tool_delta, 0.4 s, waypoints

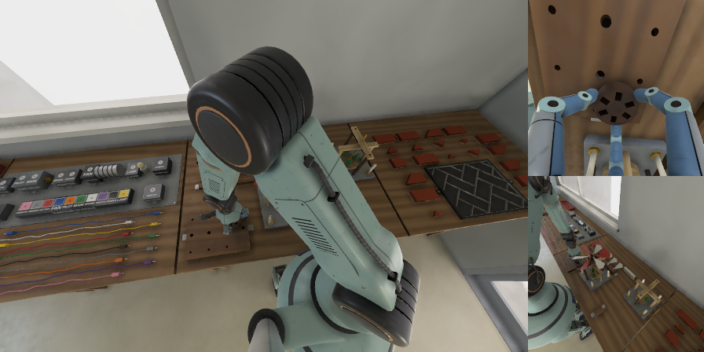R -126 705 214, 0 100 1, 20 -1 98, 57, tips 0 -36 146, 31 18 146, -32 19 146. Base. Camera 754, 0 86 51, 100 0 0

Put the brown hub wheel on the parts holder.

R500500504500500500485t500523492i470483486m530482486 B500500500
